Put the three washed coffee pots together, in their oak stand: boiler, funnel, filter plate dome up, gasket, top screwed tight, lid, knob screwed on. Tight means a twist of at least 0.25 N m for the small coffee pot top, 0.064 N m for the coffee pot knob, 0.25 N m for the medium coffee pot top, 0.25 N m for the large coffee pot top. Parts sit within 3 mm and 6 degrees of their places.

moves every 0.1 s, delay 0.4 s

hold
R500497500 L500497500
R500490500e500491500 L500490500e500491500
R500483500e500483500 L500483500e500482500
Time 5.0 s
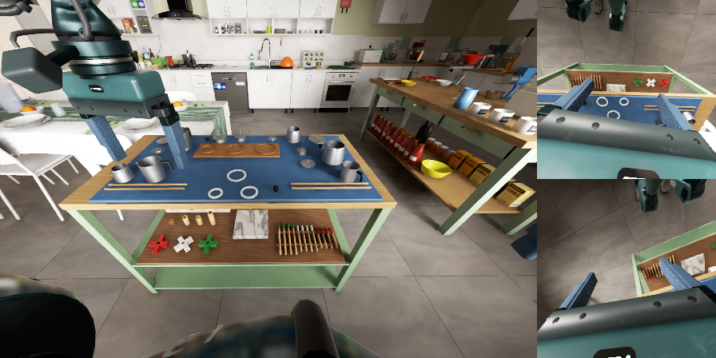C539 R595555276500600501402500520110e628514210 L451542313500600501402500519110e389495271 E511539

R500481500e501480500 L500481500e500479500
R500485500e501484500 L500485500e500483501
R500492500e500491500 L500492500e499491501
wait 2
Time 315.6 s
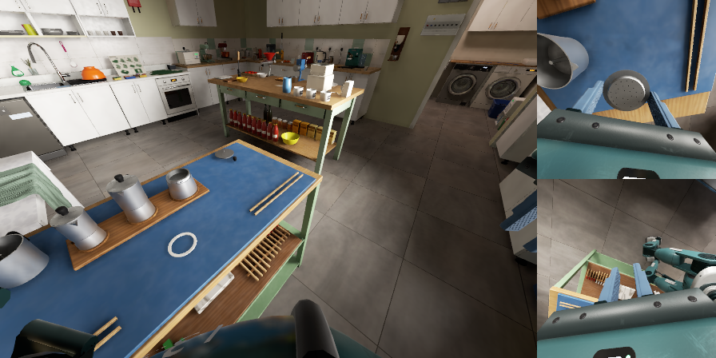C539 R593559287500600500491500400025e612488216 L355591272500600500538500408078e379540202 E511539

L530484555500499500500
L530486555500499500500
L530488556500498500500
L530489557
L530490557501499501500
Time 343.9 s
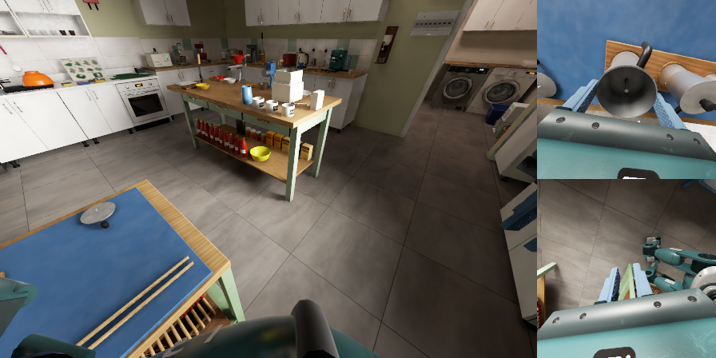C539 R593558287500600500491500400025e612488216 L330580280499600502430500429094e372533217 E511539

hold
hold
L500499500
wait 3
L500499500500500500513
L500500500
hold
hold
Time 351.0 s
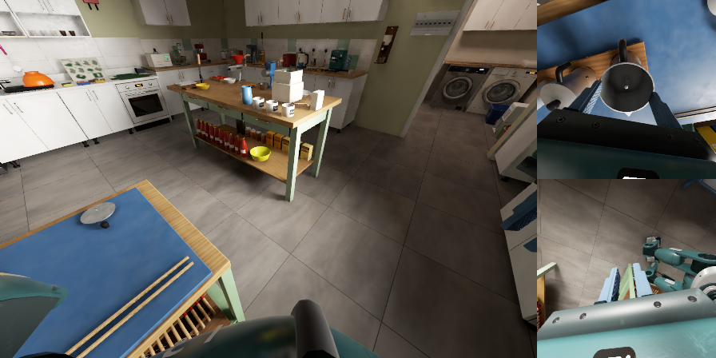C539 R593559287500600500491500400025e612488216 L330577280499600501596501528083e374522218 E511539

L498506500499549501500
L498507500499549501500
L498506500499549501500
L499506500499549501500
L499506500499549501500
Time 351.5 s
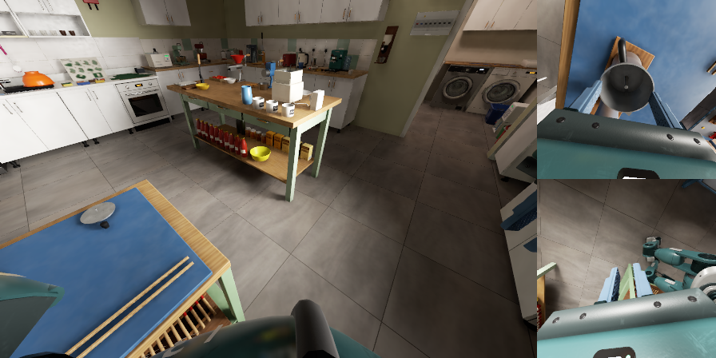C539 R593559287500600500491500400025e612488216 L330577280499600501582501443083e373523218 E511539

L499506500499548500500
L499506501499549500500
L499506501499549500500
L499507500499549500500
L499507500499540500500
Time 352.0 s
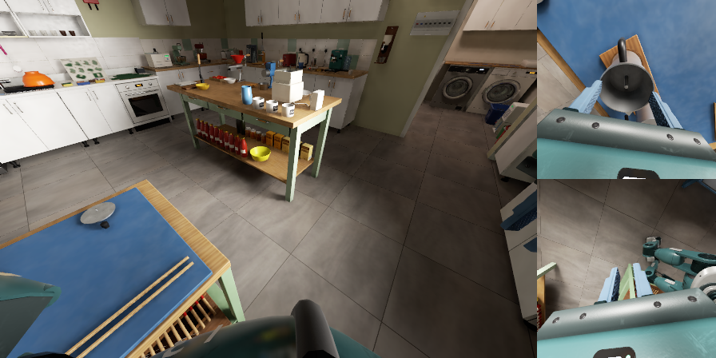C539 R593559287500600500491500400025e612488216 L330577280498600501508501400083e373525218 E511539

L499506500499522500500
hold
hold
L499502501
L499499501
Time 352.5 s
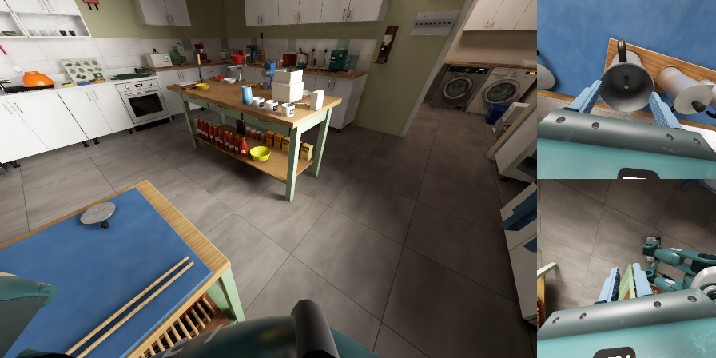C539 R593559287500600500491500400025e612488216 L330577280499600502435500424083e373526217 E511539

L499496501499500501500
L500494501499496501500e499501502
L500496501500477500500e499501502
L500499500501456500500
L500500500501445499500
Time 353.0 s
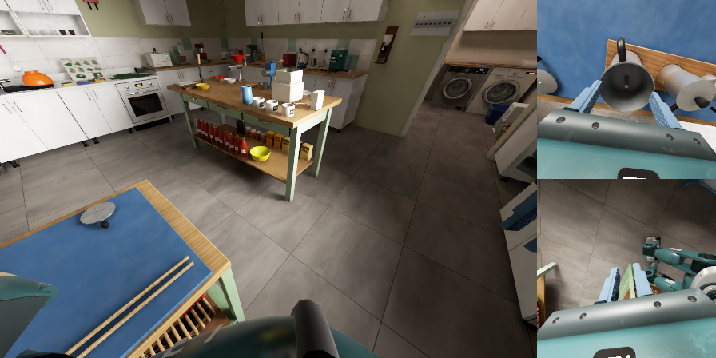C539 R593558287500600500491500400025e612488216 L330577280499600501433500426083e373526218 E511539

L500500500501444499500
L500500500500444499500e501495501
L500500500500444500500
L500501500501443500500
L500500500501443500500
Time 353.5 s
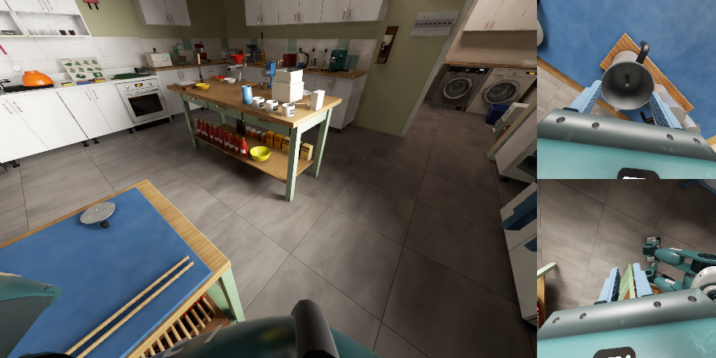C539 R593558287500600500491500400025e612488216 L330575280499600501490501400083e373525218 E511539

L500500500501444499500e501495501
L500500500501443499500
L500501500501443499500
L500500500500443499500
L500500500500443499500e503492501
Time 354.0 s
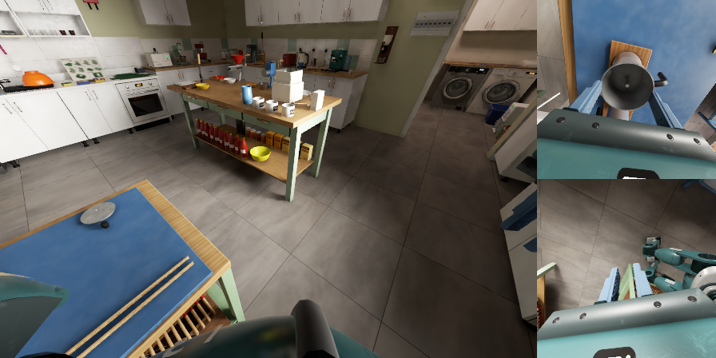C539 R593558287500600500491500400025e612488216 L330576280500600501580501441083e374521219 E511539

L500500500500443500500
L500500500501443500500
L500500500501444500500
L500500500501444499500e503490503
L500500500500444499500
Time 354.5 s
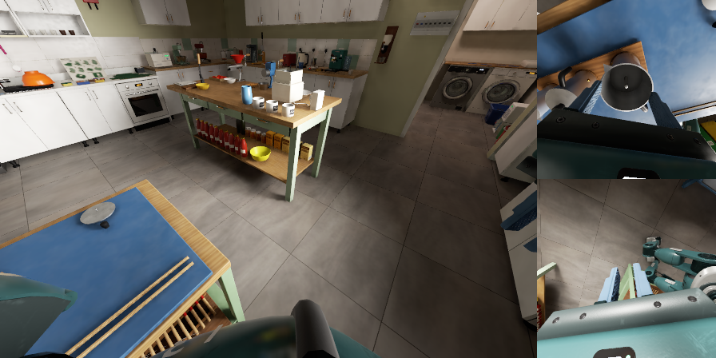C539 R593558287500600500491500400025e612488216 L330576280500600503587499549083e376516220 E511539

L500500500500443499500
L500501500500444499500e505488505
L500500499501443500500
L500500499501447500500
L500500500500467500500
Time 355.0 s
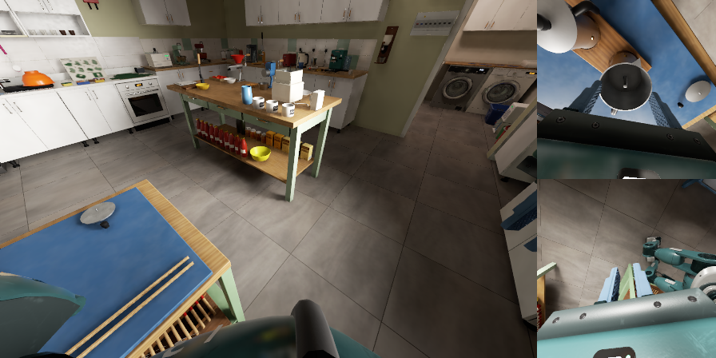C539 R593558287500600500491500400025e612488216 L330576281499600503513497599083e377510221 E511539

hold
L500500501500498500500
hold
hold
L500501500
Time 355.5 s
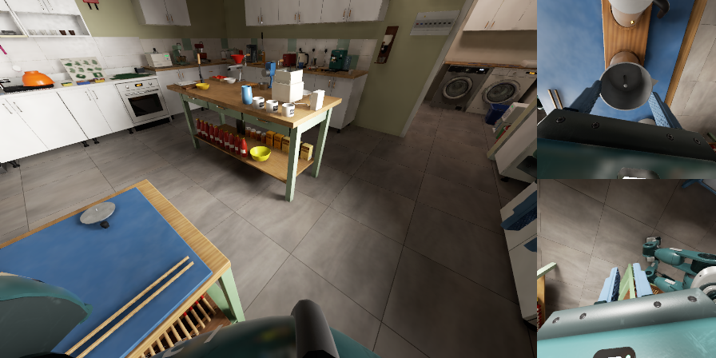C539 R593558287500600500491500400025e612488216 L330576280497600502436496577083e380504224 E511539

L499507499
L500513499
L500513499
L500514500500504499500
L499513501500520500500
L499513501500538501500
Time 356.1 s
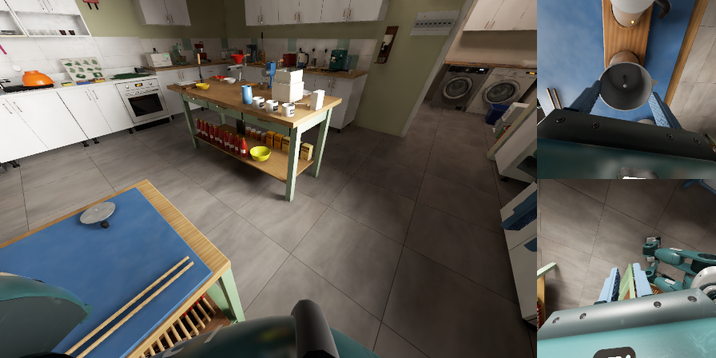C539 R593558287500600500491500400025e612488216 L330577280497600502436496577083e380504225 E511539

L500513500500547502500
L500513500500549501500
L500513500500550501500
L500513500500550501500
L500513500499550500500
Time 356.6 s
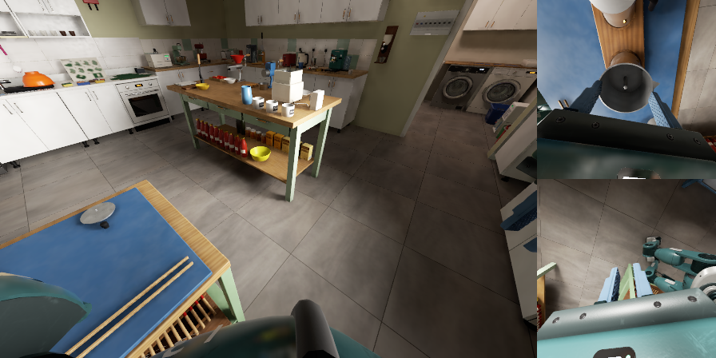C539 R593559287500600500491500400025e611488216 L329577280498600502467498594082e378507224 E511539

L499513499499550500500
L499514499499549500500
L499514499498549501500
L498513499498549501500
L498513499497550502500
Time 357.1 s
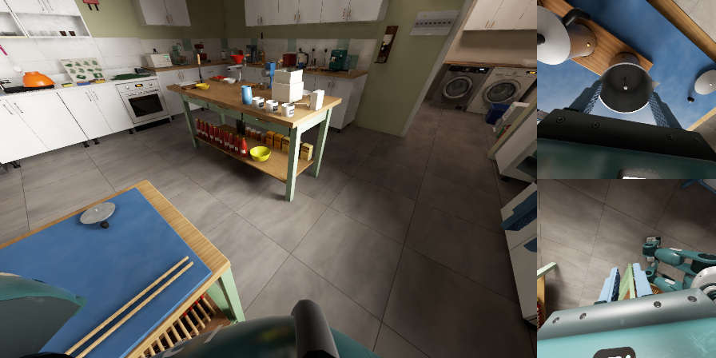C539 R593559287500600500491500400025e611488216 L330577281497600503546499589082e376511221 E511539

L498513499497549502500
L497514500498549503500
L497513500498549503500
L497513500498548503500
L497513501499540504500
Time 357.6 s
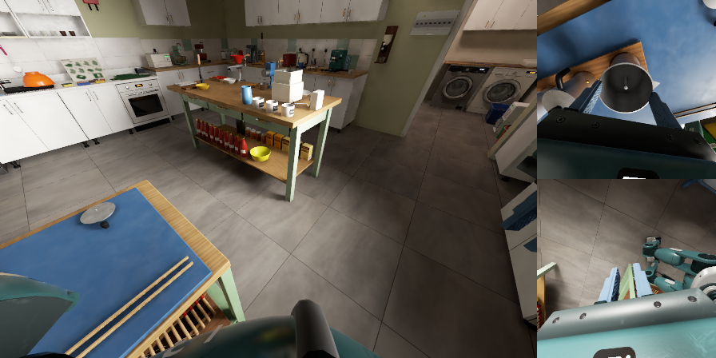C539 R593559287500600500491500400025e611488216 L330577280499600504598500520083e375515219 E511539

L497512501500531504500
L497512501500527503500
L497513501501525503500
L497512501501525503500
L497513501501525503500
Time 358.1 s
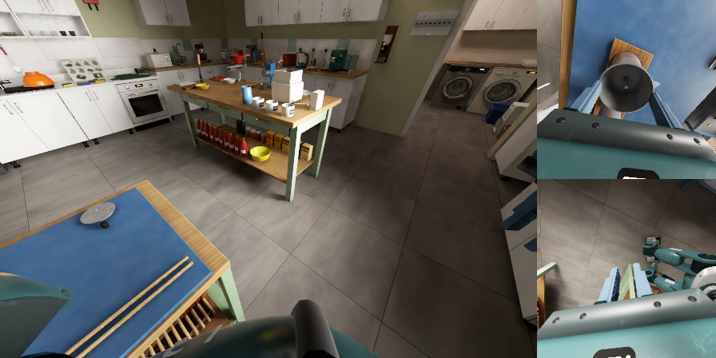C539 R593559287500600500491500400025e611488216 L330578280500600502581501441083e374518219 E511539

L495513501501525503500
L497503500500494499500
hold
hold
L499503499
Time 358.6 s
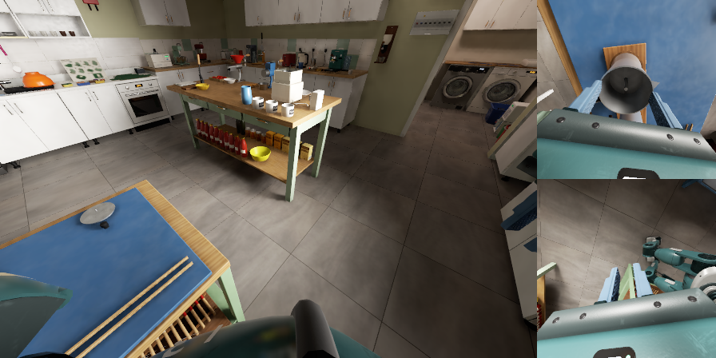C539 R593559287500600500491500400025e611488216 L330578280499600501546501411083e373520219 E511539

hold
hold
L498499500
L499492500
L501485504
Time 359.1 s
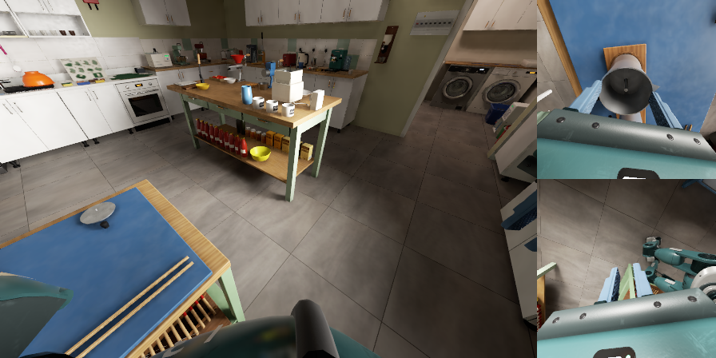C539 R593558287500600500491500400025e612488216 L331577280501600501551501414083e374519219 E511539

L503482510500500501460
L507486523500500501460
L511494536500500500460
L514501546499500500460
L516506551499500500460e489512537
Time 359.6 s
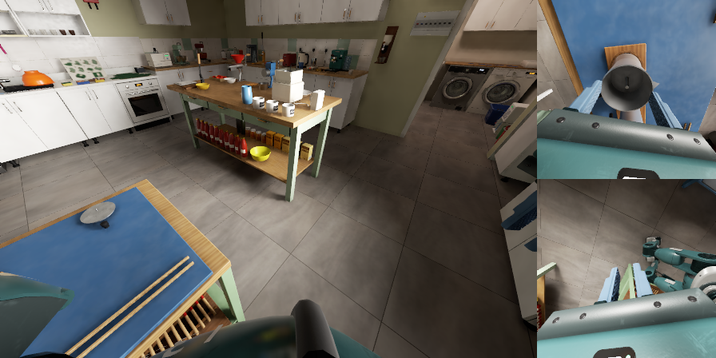C539 R593558287500600500491500400025e612488216 L331574281500600501551501414083e375518220 E511539

L516514551500500500465
L516525550
L515533549
L515537549
L516538549500501501500
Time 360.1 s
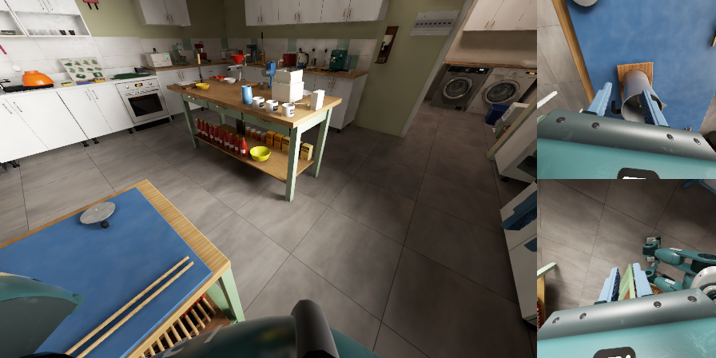C539 R593558287500600500491500400025e612488216 L337571300500600500551500414047e371519233 E511539

L516537549
L516537549
L515537549
L513532543
L511525535e518522536
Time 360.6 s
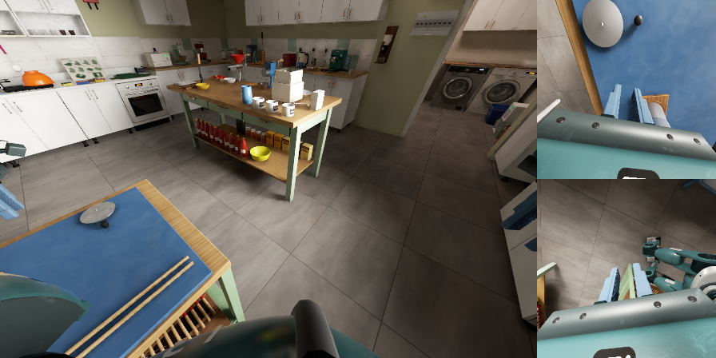C539 R593558287500600500491500400025e612488216 L345588326500600500550500414021e368533255 E511539

L507517524
L503509515
L501504507500500501500
hold
L500500500
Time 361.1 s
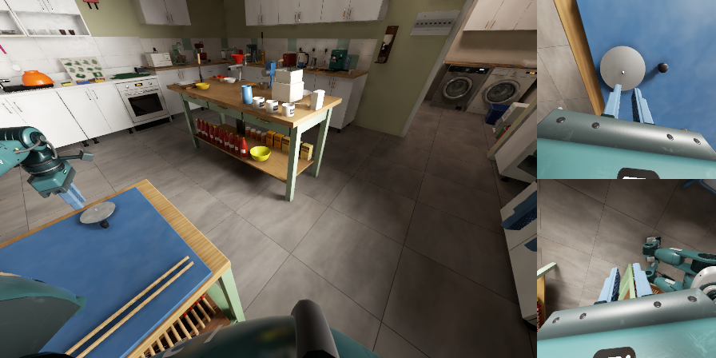C539 R593558287500600500491500400025e612488216 L353606349500600499550499414021e376554278 E511539

hold
hold
L500505498
L501510497
L501514497
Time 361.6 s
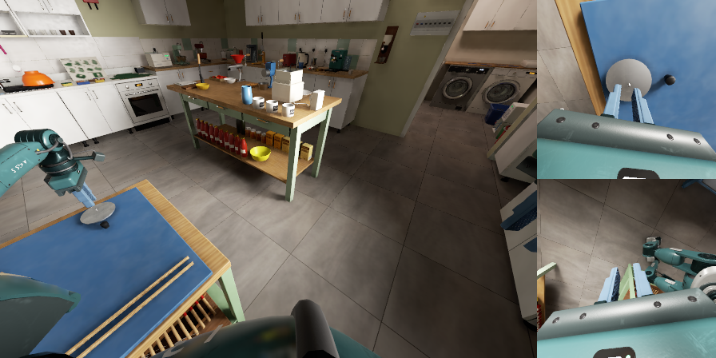C539 R593558287500600500491500400025e612488216 L354608354499600499550500414021e378556283 E511539

L501515498
L500513499
L500509500
hold
hold
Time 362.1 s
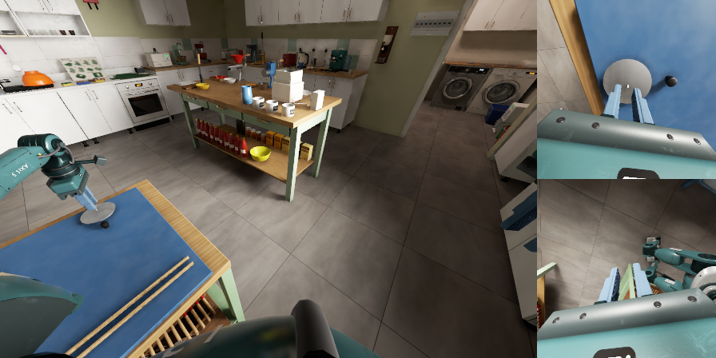C539 R593558287500600500491500400025e612488216 L355612353499600499550500414021e378557281 E511539

L500500500501500500480
hold
hold
hold
hold
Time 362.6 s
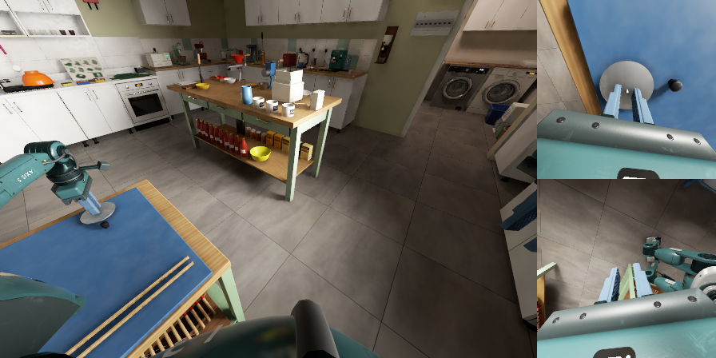C539 R593558287500600500491500400025e612488216 L355616352499600500550500414019e378558281 E511539

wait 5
L500494499
L498485495
L493474484
L489466472
L485460462499500499500
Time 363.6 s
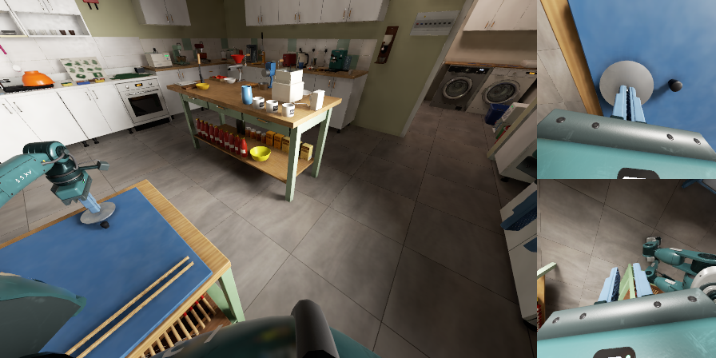C539 R593558287500600500491500400025e612488216 L355616352499600500550501414004e377557280 E511539

L482456457499501499500
L481455455
L482456454
L482456454500501499500e498463461
L481457455
